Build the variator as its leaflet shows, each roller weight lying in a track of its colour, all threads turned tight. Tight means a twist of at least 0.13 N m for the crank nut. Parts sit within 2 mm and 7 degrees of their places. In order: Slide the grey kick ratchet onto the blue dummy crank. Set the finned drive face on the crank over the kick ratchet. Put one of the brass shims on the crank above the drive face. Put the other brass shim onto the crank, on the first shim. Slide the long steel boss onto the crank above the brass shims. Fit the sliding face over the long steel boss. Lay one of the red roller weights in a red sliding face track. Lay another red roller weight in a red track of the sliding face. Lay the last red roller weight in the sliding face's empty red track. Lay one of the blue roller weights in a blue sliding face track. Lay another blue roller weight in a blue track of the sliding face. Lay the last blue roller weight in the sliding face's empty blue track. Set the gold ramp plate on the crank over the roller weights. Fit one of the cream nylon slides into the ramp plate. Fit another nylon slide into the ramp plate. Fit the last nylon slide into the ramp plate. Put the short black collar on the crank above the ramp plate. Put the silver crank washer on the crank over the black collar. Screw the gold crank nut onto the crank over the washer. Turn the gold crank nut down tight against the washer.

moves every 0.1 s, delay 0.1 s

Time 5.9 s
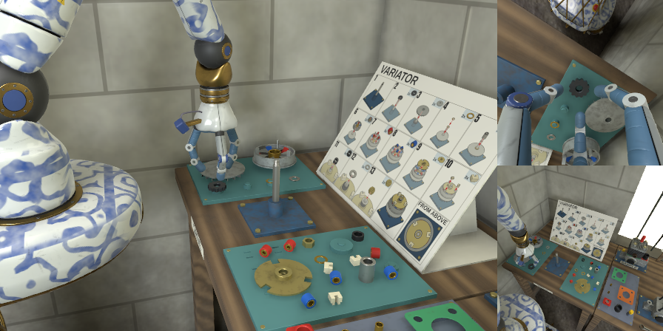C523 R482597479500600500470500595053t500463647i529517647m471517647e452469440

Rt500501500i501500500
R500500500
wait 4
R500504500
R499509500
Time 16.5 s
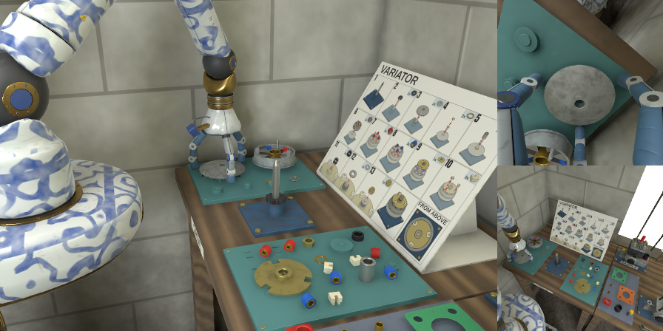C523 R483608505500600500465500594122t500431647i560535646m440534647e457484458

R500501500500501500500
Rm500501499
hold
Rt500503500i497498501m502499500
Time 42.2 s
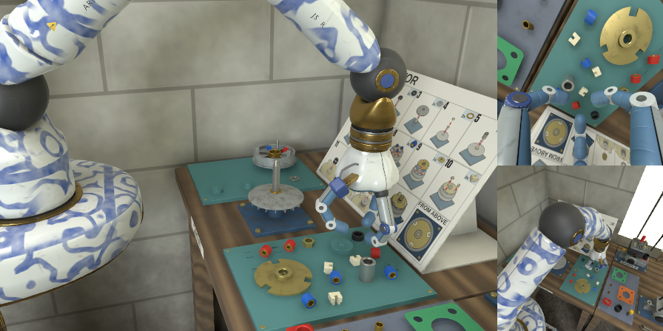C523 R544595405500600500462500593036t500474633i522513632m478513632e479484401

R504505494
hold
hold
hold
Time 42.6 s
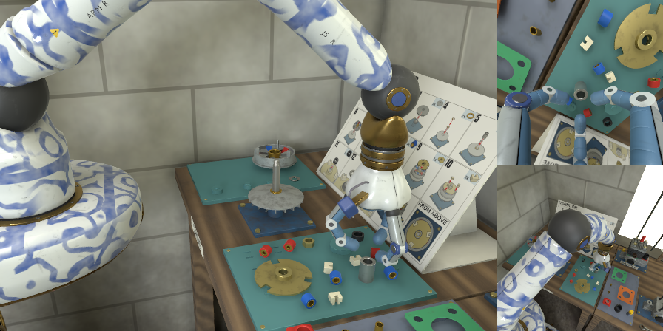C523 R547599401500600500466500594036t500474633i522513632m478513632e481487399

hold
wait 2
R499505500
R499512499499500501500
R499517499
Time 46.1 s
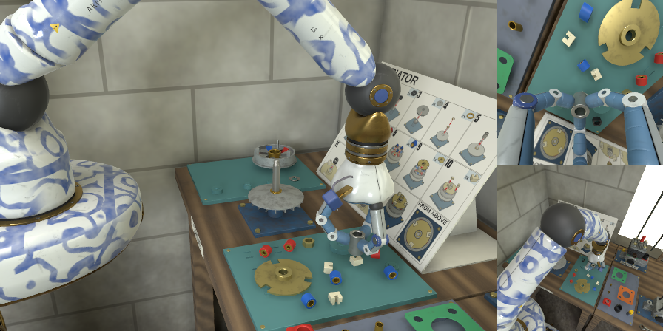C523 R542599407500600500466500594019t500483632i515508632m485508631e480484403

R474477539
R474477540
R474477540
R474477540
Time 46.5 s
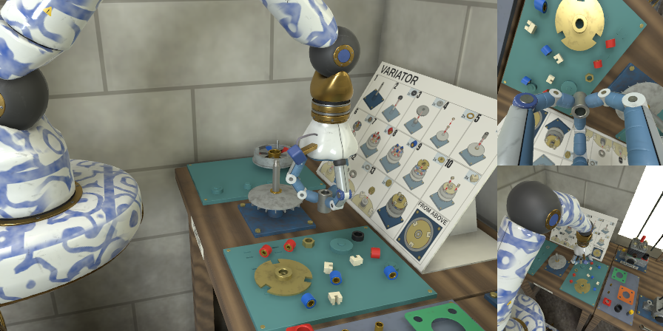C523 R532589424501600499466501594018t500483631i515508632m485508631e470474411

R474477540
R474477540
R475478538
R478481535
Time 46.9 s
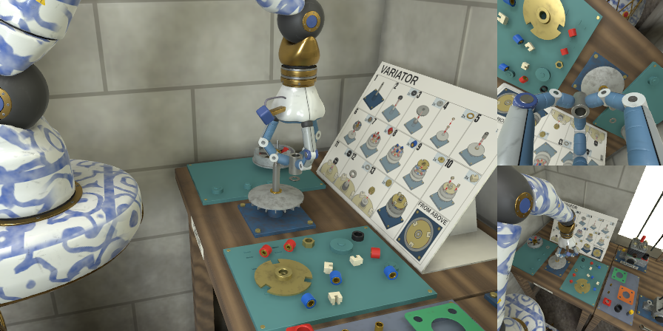C523 R519578443501600499466501594018t500483631i515508632m485508631e460467417

R483488527500500501500
R489496517
R494501509
hold
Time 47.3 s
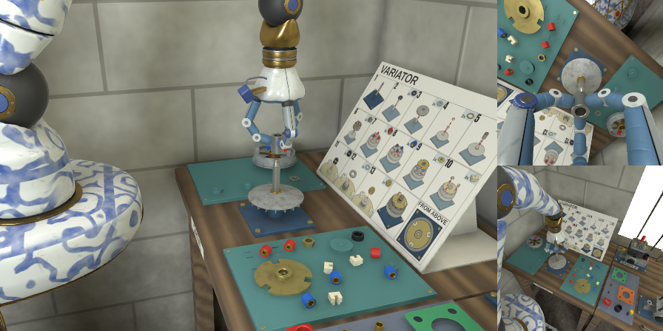C523 R513574452500600499466501594018t500483631i515508632m485508631e454464421

hold
hold
hold
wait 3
R500505500
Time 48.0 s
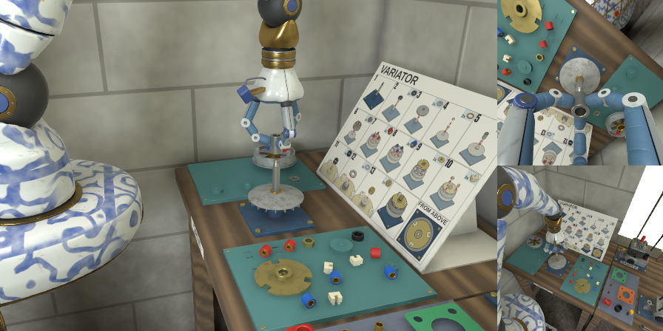C523 R512575453500600500466500594018t500483631i515508632m485508631e454464421

R501510500
R501514500
R501516500
R500521500
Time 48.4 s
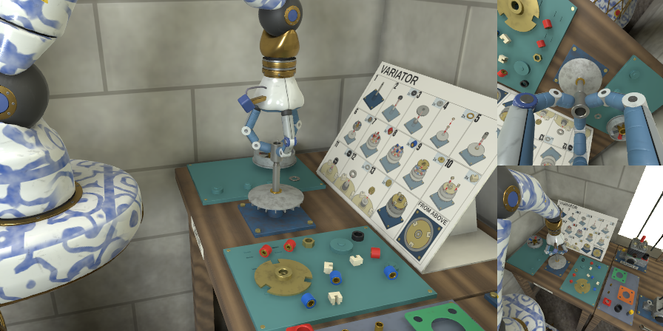C523 R513579453500600499466500594018t500483631i515508632m485508631e456465422

R500526501
R500528500
R500525500t500504498
R500518500
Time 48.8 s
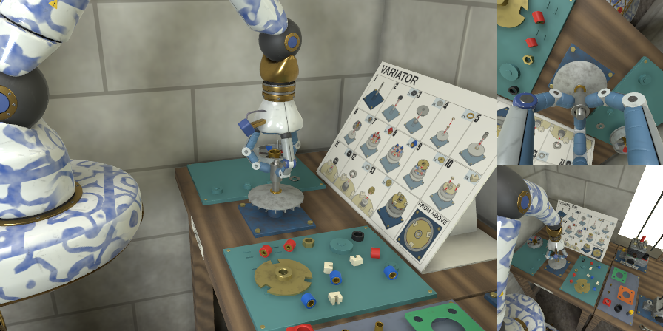C523 R513590453500600499465500594018t500483631i515508632m485508631e462469424

R500510500
R500504500
hold
hold
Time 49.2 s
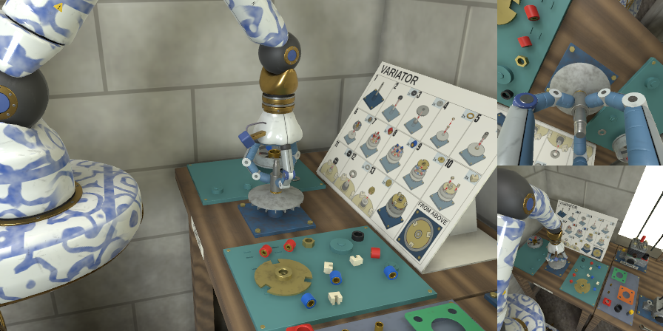C523 R513595453500600499466500594019t500483631i515508632m485508631e465472425

hold
R500499500t500502500i496498498m504498498
R500498500t500500499i499500500m501500500
Rt500499500i501500500m499500500
R500497500t500498500i501501500m499501500
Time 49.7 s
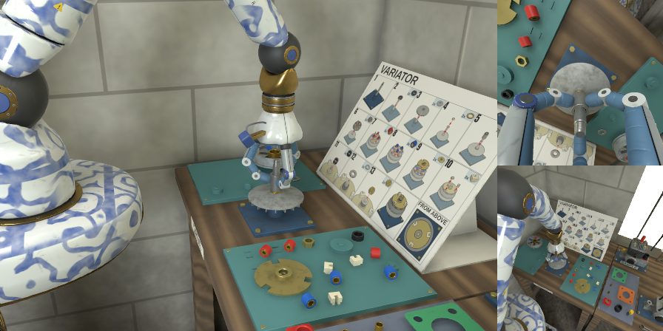C523 R513594453500600499466500594020t500482632i516508632m485509632e465472425

R500493500i502501499m498501499
R500487500t500497499i502502499m498501499
R500475502t500492500i507505500m493504500
R500464506t500487502i512507503m488507503
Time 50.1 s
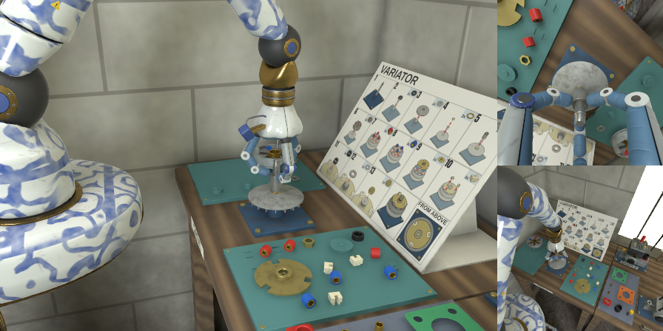C523 R513590454500600500466500594026t500479632i518510632m482510631e463470424

R500462514t500487507i515509510m485509510
R500468523t500483514i515509514m484510514
R502479534t500482512i513508510m485509511
R502489542t500481506i515509505m484509505
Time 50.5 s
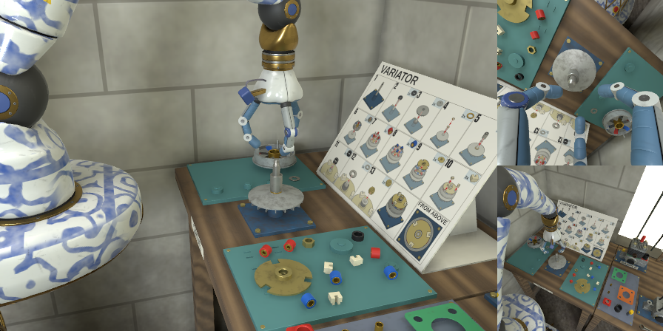C523 R513577459500600500466500594060t500463640i533519641m467519641e457466424

R502499549t500482502i516509502m484509502
R502506552t500485500i515509501m486508501
R502513553t500490500i510506500m491505500
R501517552
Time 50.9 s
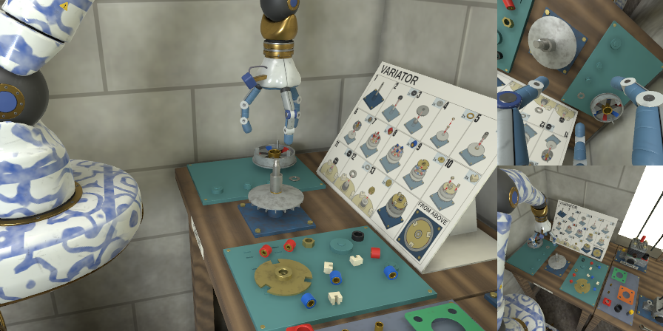C523 R514576482500600499466501594109t500438647i554531647m446531647e461471433

R502520551
R502522549
R502523546
R501521541
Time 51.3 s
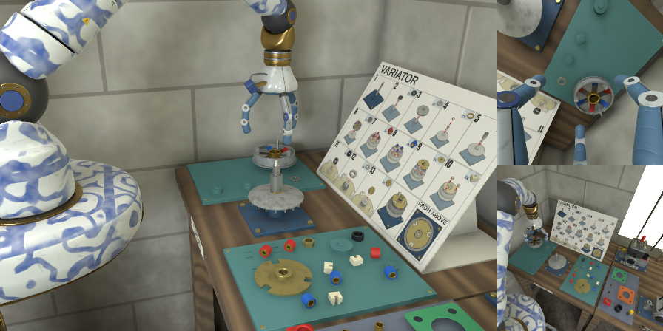C523 R514585504500600499466501594115t500435647i557533647m444532647e466483447

R501516530
R502511518
R501505508
hold
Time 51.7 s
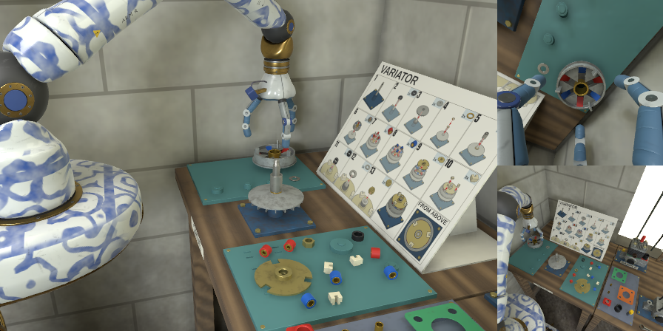C523 R515591515500600499466501594115t500435647i557533647m444532647e469494457

R500499500
hold
hold
R500500500
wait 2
R500507500
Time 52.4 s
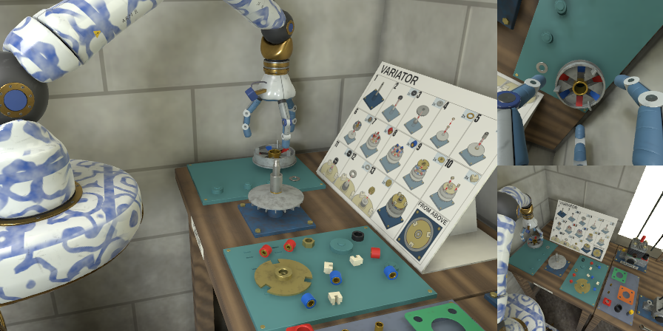C523 R515591515500600499465501594115t500435647i557533647m444532647e469495457

R500516501
R501524501
R500527500
R500521500
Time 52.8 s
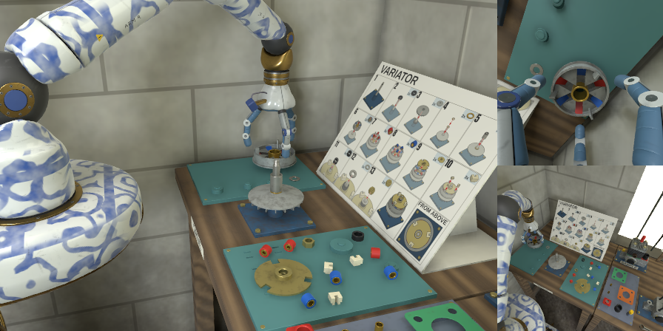C523 R515598516500600499465501594115t500435647i557533647m444532647e470498458

R500513500
R500505500
hold
hold
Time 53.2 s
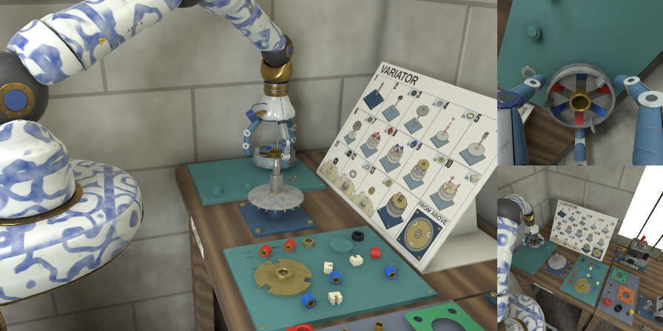C523 R515603516500600499465501594115t500435647i557533647m444532647e471501459

hold
Rt500506500i496498500m504498500
hold
Ri496498500m504498500
Ri496498500m504498500
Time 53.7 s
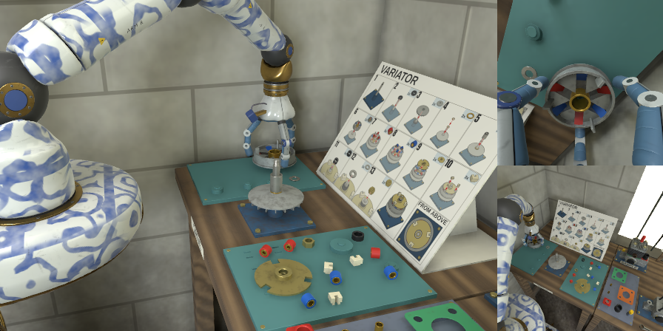C523 R515603516500600499465501594106t500440647i553531647m447531647e471501459

Ri496498500m504497500
Rt500501499i496498500m504497500
Rt500502499i496497500m504497500
Rt500503500i496497500m501500500
Rt500504500i501500500
Ri494497500m507496500
Rt500512500i483490499m518490499
Rt500519499i473484496m527484496
Rt500521498i472484495m528484495
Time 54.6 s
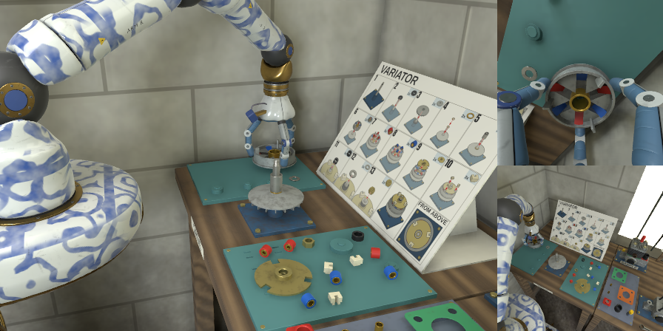C523 R515603516500600499465501594097t500443646i549529647m452528647e471501459

Ri472484495
R500498499
R500494499
R500488497
R499480492
R499473481
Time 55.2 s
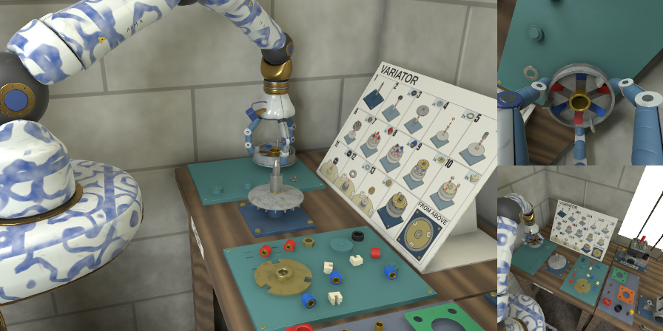C523 R515602515500600499465501594095t500444647i548528647m453527647e471500459

R499471467e491466478
R499470457
R498470454
R498470452
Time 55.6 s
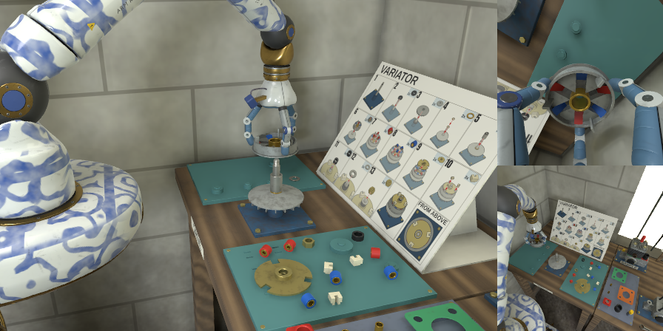C523 R514590503501600500466500594095t500444647i548528647m453527647e467486450

R498470452
R498470452499499500500
R498471452
R498472452
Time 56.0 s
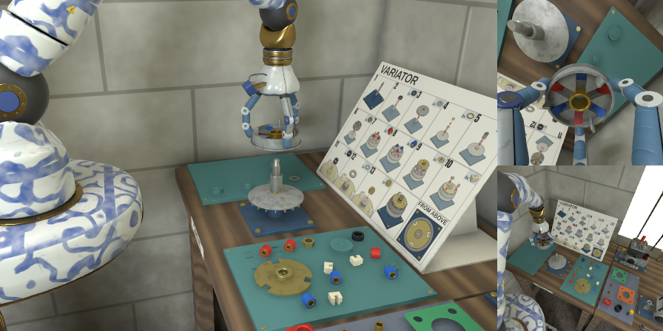C523 R514578483501600500465500594095t500444647i548528647m453527647e461473436

R498474451
R499481454
R499490459500499501500
R499500470
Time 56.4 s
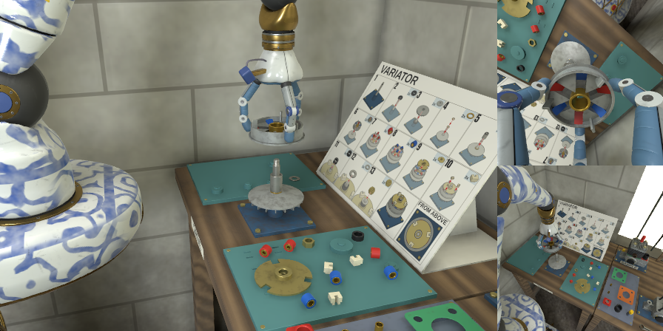C523 R513568462501600500465500594095t500444647i548528647m453527647e453464424

R499508483
R500509494499500500500
hold
hold
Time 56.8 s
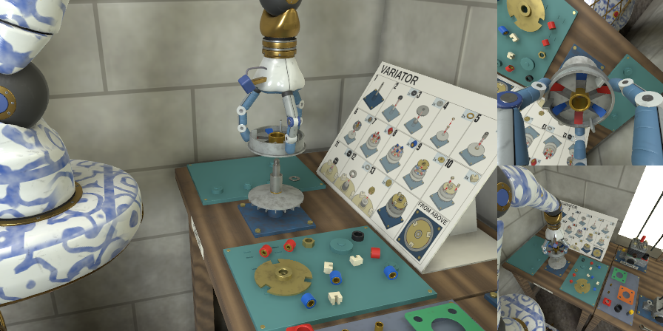C523 R513571454500600500464500593095t500444647i548528647m453527647e453463420

hold
hold
hold
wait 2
R500505499
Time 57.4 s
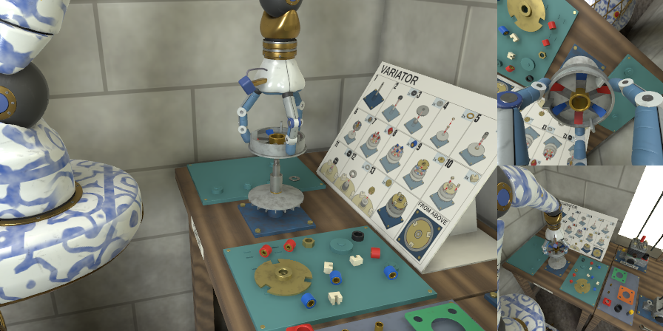C523 R513571454500600500464501593095t500444647i548528647m453527647e453463421

R499511499
R500515500
R500516500
R499517500
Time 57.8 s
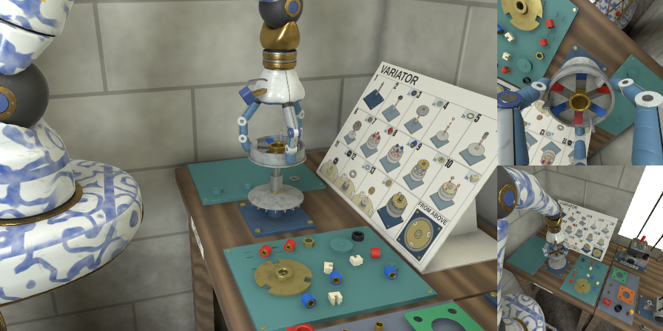C523 R513575454500600500464501593095t500444647i548528647m453527647e455464421

R499515500
R500513500
R500511500
R500515500
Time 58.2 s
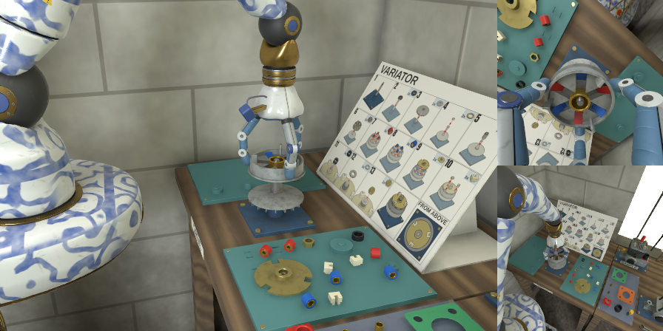C523 R513583454500600499464501593095t500444647i548528647m453527647e459467423

R500519500
R500517500
R500510500
R500503500
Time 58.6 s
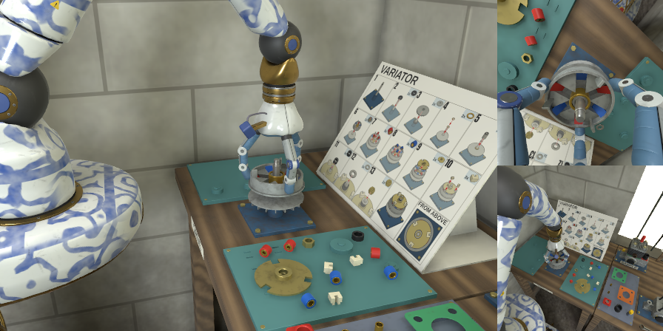C523 R513591454500600499464501593095t500444647i548528647m453527647e463470424

Rm528486495
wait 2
R499500499t500518499i475486497m525487497
Rt500507502i486492501m514493501
Rt500491504i503502504m496503504
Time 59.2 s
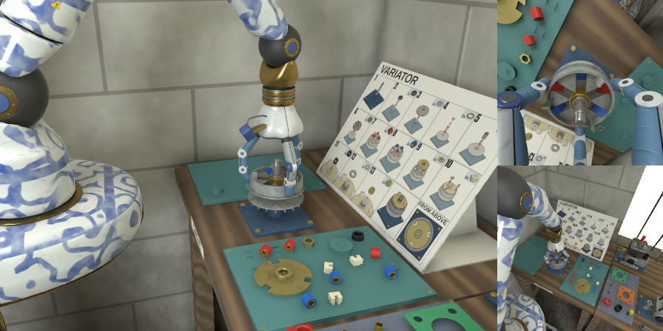C523 R513591454500600499464501593095t500444647i548528647m453527647e463470424

R500500500t500480501i519511501m480512501
Rt500477498m481511499
Ri516509497m483509497
Rt500493498i508505497m491505497
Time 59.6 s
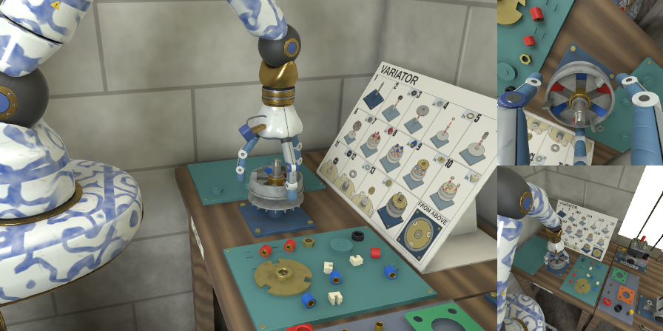C523 R513591454500600499464501593130t500425649i563536649m438536649e463470424

hold
Rt500498499
Rt500499500
R500495500t500510500i495497500m505497500
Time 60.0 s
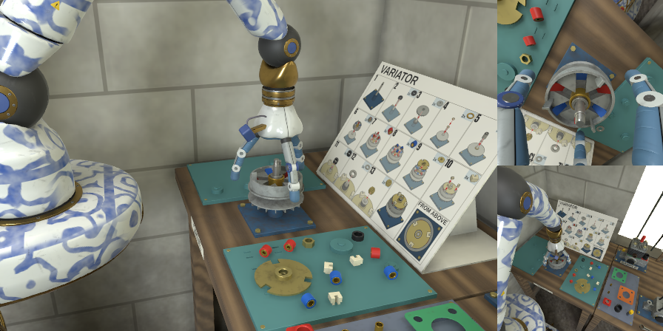C523 R513591454500600499464501593142t500419647i570541647m429541647e463470424

R500488500t500513500i490494500m510494500
R500481498500501500500t500511500i490494500m510494500
R501475494500504500500t500507500i490494500m510495500
R502475489500510500500t500506500i490494500m510495500
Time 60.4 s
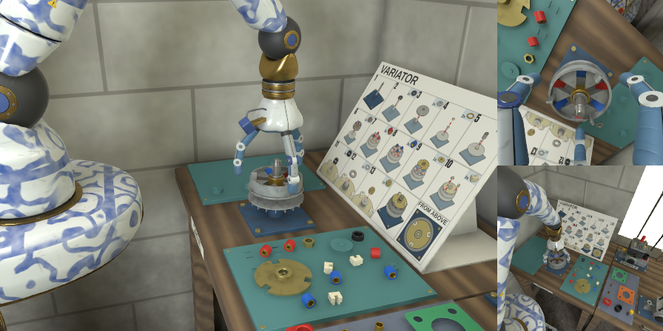C523 R513587453500600500465501594126t500430647i561535647m438536647e461468423

R503478482500516500500t500505500i490494500m510494500
R504483477500520500500t500505500i490494500m510494500
R505488473500522500500t500506500i490494500m510494500
R505493471500524501500t500508500i490494500m510494500
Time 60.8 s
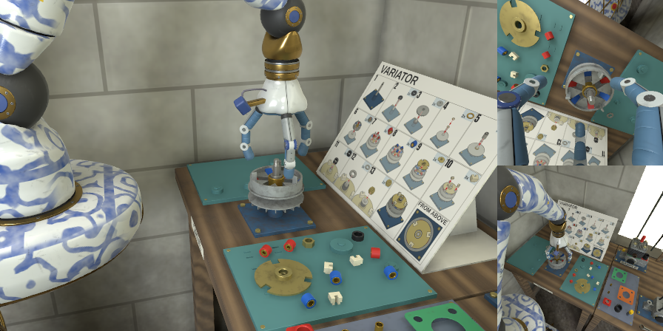C523 R514578448501600500481500598105t500436647i551529647m449530647e455464420

R506496470500525501500t500508500i490494500m510494500
R506501471500525500500t500509500i490494500m510494500
R505506472500524500500t500509500i490494500m510494500
R504512474500524500500t500508500i489494500m511494500
